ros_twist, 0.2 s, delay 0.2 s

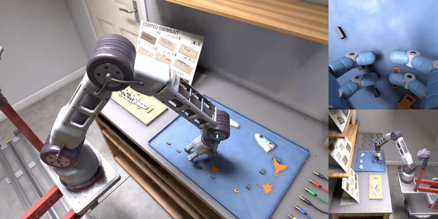R 686 -319 11, -3 27 -96, 87 -46 -15, 18, tips 18 -17 130, 18 17 131, -18 16 130, -18 -17 131. Base. Camera 290 -616 806, 44 54 -72, 70 -71 -9

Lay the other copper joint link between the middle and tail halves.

twist: {linear: {x: 0.007, y: -0.003, z: 0.078}, angular: {x: -0.03, y: -0.05, z: 0.00}}
gripper: {position: 0.018}
thumb: {thumb_x: 0.000, thumb_y: 0.000, thumb_z: 0.000}
index: {index_x: 0.000, index_y: 0.000, index_z: 0.000}
middle: {middle_x: 0.000, middle_y: 0.000, middle_z: 0.000}
ring: {ring_x: 0.000, ring_y: 0.000, ring_z: 0.000}
cmd_vel: {linear: {x: 0.000, y: 0.000}, angular: {z: 0.00}}
